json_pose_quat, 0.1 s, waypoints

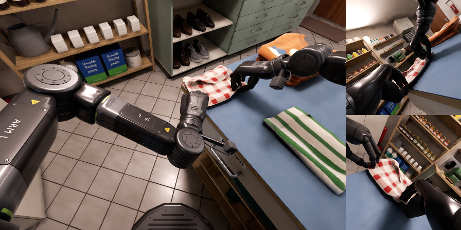R 540 -235 877, 9 9 -99, 70 70 12, 2, tips 16 40 123, 21 55 124, 4 59 125, -12 53 122, -28 55 109. L 466 -93 873, 60 -15 -79, -76 19 -62, 3, tips 16 -40 123, 21 -58 125, 4 -57 125, -13 -51 122, -28 -53 110. Base. Head 0 49. Camera 120 -2 1306, 58 0 -81, 0 -100 0
{"right": {"position": [0.540, -0.235, 0.877], "rotation": [0.024, 0.384, 0.921, 0.056], "gripper": 0.002, "thumb": [0.016, 0.040, 0.123], "index": [0.021, 0.055, 0.124], "middle": [0.004, 0.059, 0.125], "ring": [-0.012, 0.053, 0.122], "little": [-0.028, 0.055, 0.109]}, "left": {"position": [0.466, -0.093, 0.873], "rotation": [0.202, -0.583, 0.744, -0.258], "gripper": 0.003, "thumb": [0.016, -0.040, 0.123], "index": [0.021, -0.058, 0.125], "middle": [0.004, -0.057, 0.125], "ring": [-0.013, -0.051, 0.122], "little": [-0.028, -0.053, 0.110]}, "base": [0.000, 0.000, 0.000], "head": [-0.001, 0.848]}

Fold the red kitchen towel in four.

{"right": {"position": [0.545, -0.235, 0.907], "rotation": [0.031, 0.343, 0.935, 0.087], "gripper": 0.000, "thumb": [0.016, 0.047, 0.121], "index": [0.020, 0.050, 0.123], "middle": [0.004, 0.056, 0.124], "ring": [-0.012, 0.054, 0.122]}, "left": {"position": [0.471, -0.093, 0.903], "rotation": [0.194, -0.627, 0.722, -0.221], "gripper": 0.000, "thumb": [0.016, -0.049, 0.120], "index": [0.021, -0.050, 0.123], "middle": [0.004, -0.054, 0.124], "ring": [-0.013, -0.052, 0.122]}, "head": [-0.001, 0.846]}
